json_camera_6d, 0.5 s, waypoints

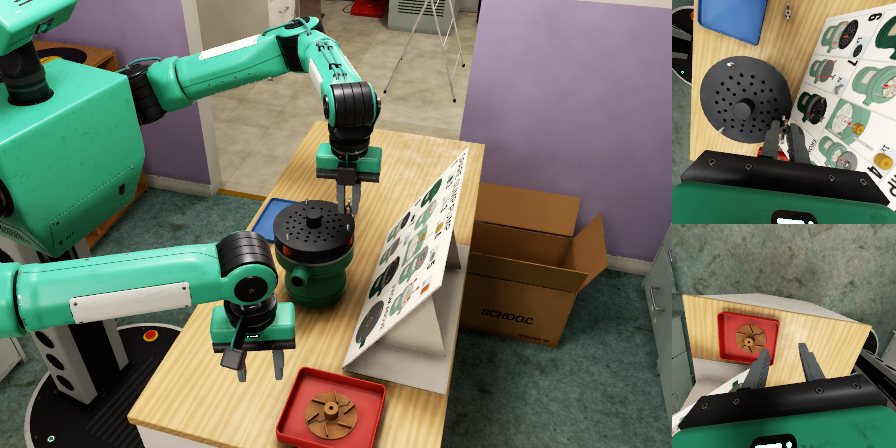R -111 217 837, 0 78 62, -100 4 -5, 42. L 23 -34 1060, 0 78 63, 99 9 -11, 14. Base. Camera 873, 1 -78 -63
{"right": {"position": [-0.111, 0.217, 0.837], "rotation": [0.065, 0.623, -0.780, -0.998, 0.044, -0.048], "gripper": 0.042}, "left": {"position": [0.023, -0.034, 1.060], "rotation": [0.140, -0.624, 0.769, 0.990, 0.088, -0.109], "gripper": 0.014}, "base": [0.000, 0.000, 0.000]}

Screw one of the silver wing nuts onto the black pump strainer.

{"right": {"position": [-0.112, 0.217, 0.837], "rotation": [0.065, 0.623, -0.780, -0.998, 0.044, -0.048], "gripper": 0.042}, "left": {"position": [0.023, -0.005, 1.080], "rotation": [0.140, -0.624, 0.769, 0.990, 0.088, -0.109], "gripper": 0.000}, "base": [0.000, 0.000, 0.000]}
